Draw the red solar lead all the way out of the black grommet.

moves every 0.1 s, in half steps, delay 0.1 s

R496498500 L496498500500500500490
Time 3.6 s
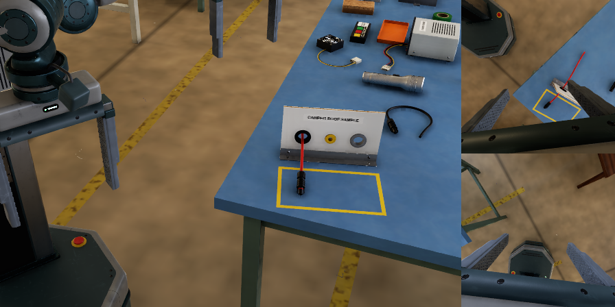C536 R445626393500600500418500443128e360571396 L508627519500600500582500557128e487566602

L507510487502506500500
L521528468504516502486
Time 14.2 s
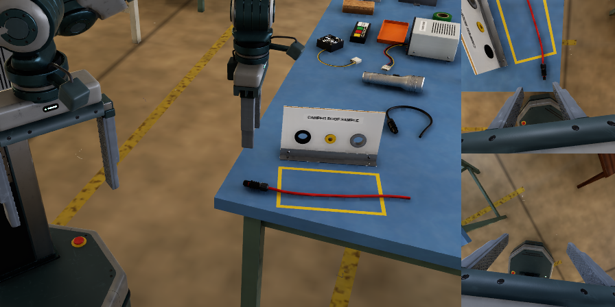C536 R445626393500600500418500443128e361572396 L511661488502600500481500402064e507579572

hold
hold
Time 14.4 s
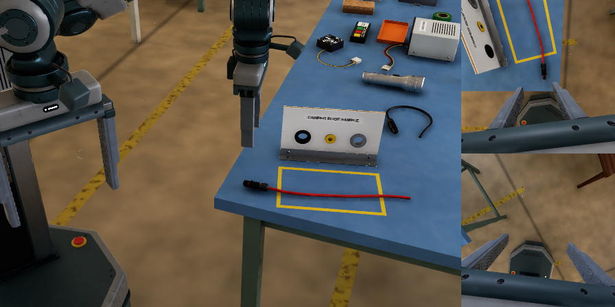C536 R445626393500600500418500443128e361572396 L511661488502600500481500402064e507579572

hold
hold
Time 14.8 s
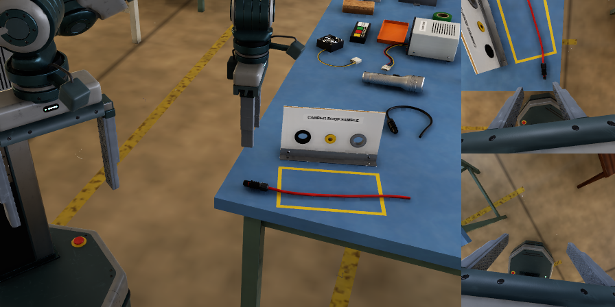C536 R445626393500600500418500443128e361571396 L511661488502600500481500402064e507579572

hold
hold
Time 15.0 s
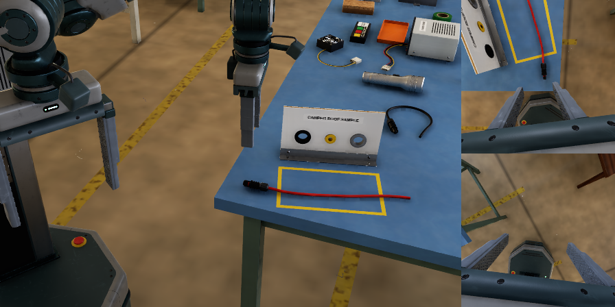C536 R445626393500600500418500443128e361571396 L511661488502600500481501402064e507579572

done
